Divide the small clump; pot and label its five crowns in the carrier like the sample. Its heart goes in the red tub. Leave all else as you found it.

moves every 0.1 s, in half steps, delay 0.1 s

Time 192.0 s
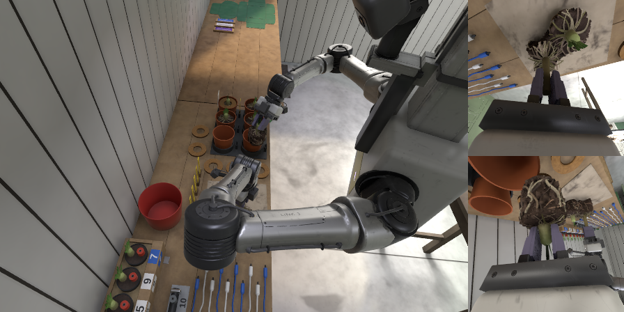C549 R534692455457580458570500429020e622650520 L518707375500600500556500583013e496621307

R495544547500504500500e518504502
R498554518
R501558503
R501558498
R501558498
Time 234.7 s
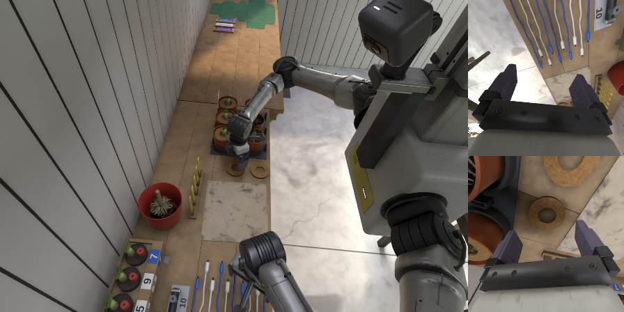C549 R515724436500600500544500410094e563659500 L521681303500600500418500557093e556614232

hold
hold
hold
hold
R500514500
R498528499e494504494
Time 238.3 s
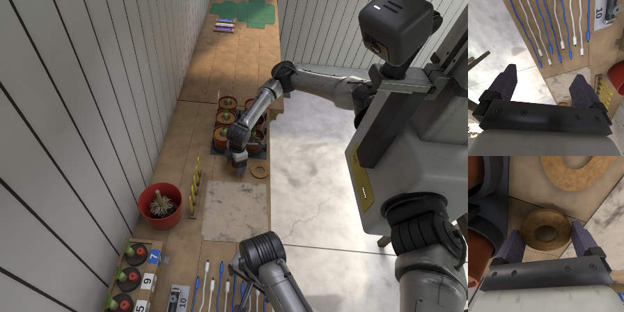C549 R515733436501600500543500410082e563662498 L521681303500600500418500557093e556614232

R506478499500496500500
R511452498500494500500
R519420503500490500500
R529404514500488500500
R535400530500486500500e537442542
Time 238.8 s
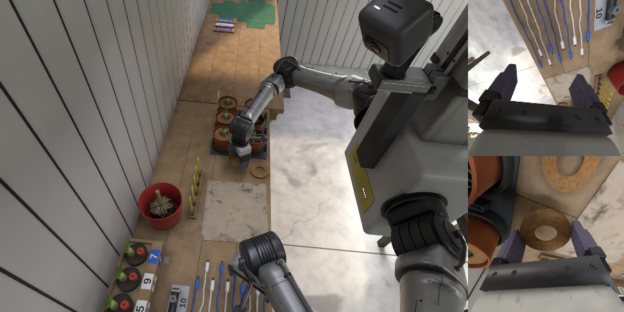C549 R518721436500600500548500412082e564658500 L521681303500600500418500557093e556614232

R540406548500486500500
R541418565500484500500
R543432579500484500500
R543454591500486500500
R541474597501486498500
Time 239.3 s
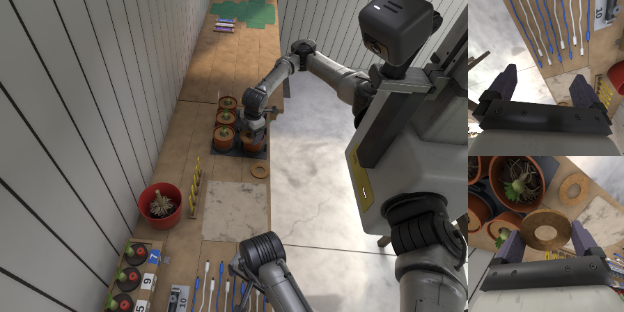C549 R528700451500600500559500419082e579645512 L521681303500600500418500557093e556614232

R531502580501488498500
R521528555500492500500
R508546527500496500500
R503554509
R500556500
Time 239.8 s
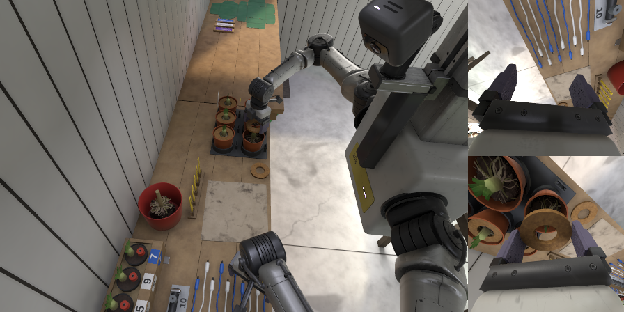C549 R534704467500600500565500424082e596641518 L521681303500600500418500557093e556614232

R498556499
R500550500
R500542500500500500512
R500524500
hold
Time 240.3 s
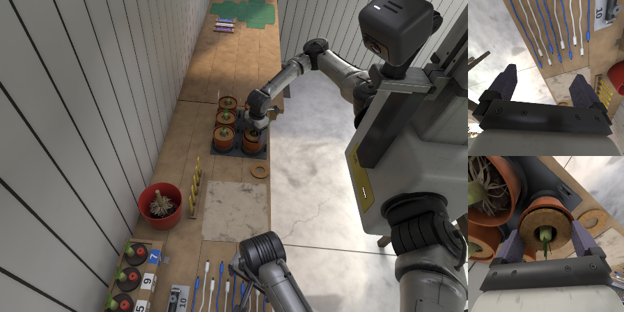C549 R534717467500600500565500424082e594646517 L521681303500600500418500557093e556614232

R500500500
hold
hold
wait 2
R500478500
R498458499
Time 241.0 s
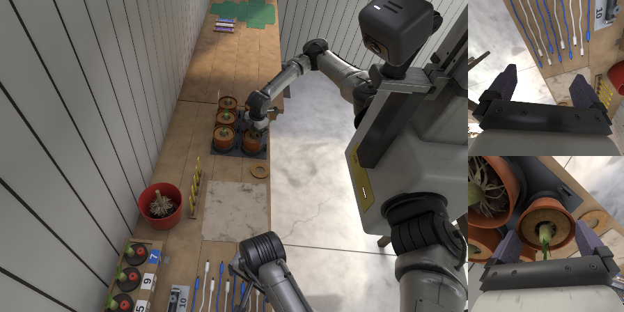C549 R534717467500600500565500424094e594646516 L521681303500600500418500557093e556614232

R487450494e493484500
R477458480e474488495
R472466448
R479478416
R495500399
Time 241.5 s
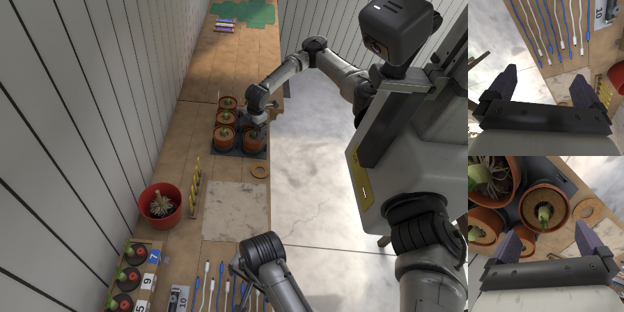C549 R531707462500600500565500424094e590644516 L521681303500600500418500557093e556614232

R515520397
R534544409
R543560425
R546574452e480540480
R544576474
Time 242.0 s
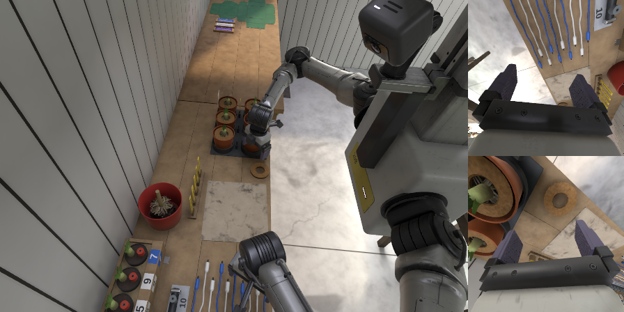C549 R535714438500600500565500424094e574653508 L521681303500600500418500557093e556614232

R532564492
R516544498
R504522501
R500508500
hold
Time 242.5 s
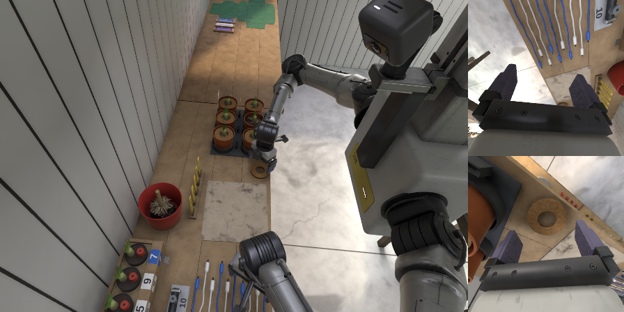C549 R542728435500600500565500424094e574659506 L521681303500600500418500557093e556614232

hold
hold
R500514500
R501528498
R502540497
R501540498
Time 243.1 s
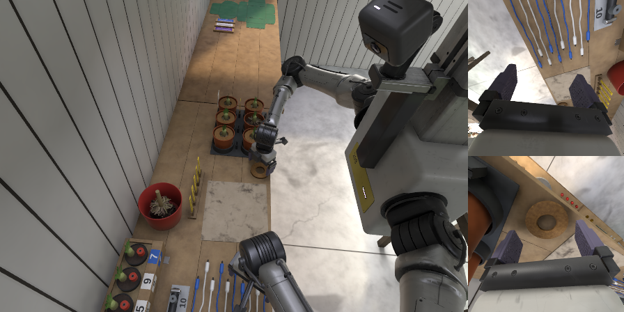C549 R542732434500600500565500424094e574661506 L521681303500600500418500557093e556614232

R500538500
R500532500
R500518500
hold
hold
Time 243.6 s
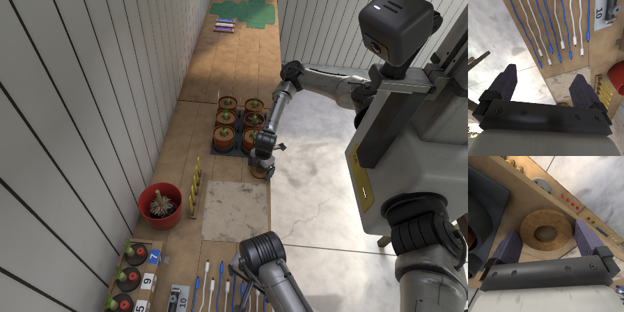C549 R542739434500600500565500424094e574665504 L521681303500600500418500557093e556614232

R500500500500500500497
hold
hold
hold
R500500500500500500497
hold
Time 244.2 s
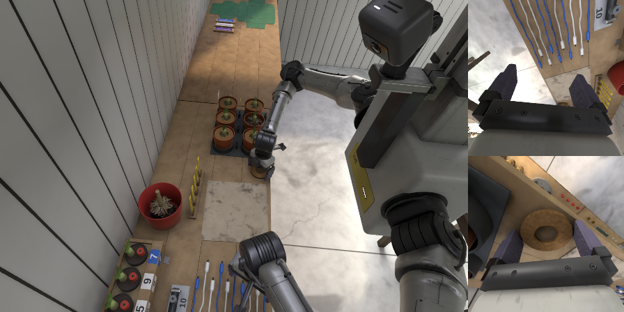C549 R542739434500600500565500424091e574665504 L521681303500600500418500557093e556614232

R500500500500500500497
hold
R500500500500500500497
hold
R500500500500500500497
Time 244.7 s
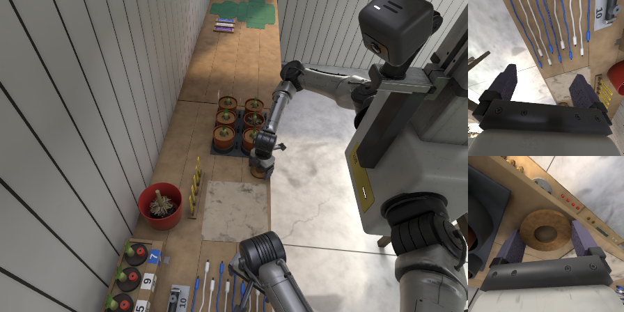C549 R542739434500600500565500424082e574665504 L521681303500600500418500557093e556614232

hold
R500498500
R500488500
R500478500
R500470500
R500470500
R500480500
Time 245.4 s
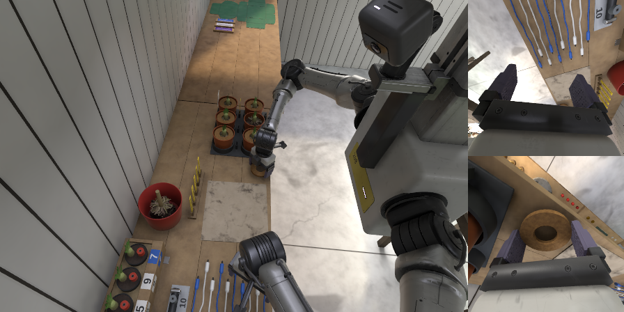C549 R542735434500600500565500424081e574663505 L521681303500600500418500557093e556614232

hold
R500500500
hold
R500496500
R506476502
R511452505e507472514
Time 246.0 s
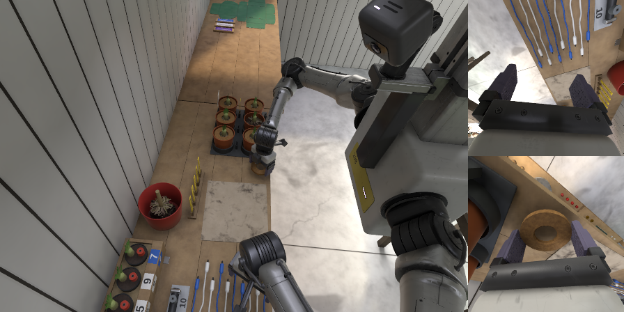C549 R542733434500600500565500424081e574662505 L521681303500600500418500557093e556614232

R513424516e518454524
R514404529
R512398544
R509404559
R501418578
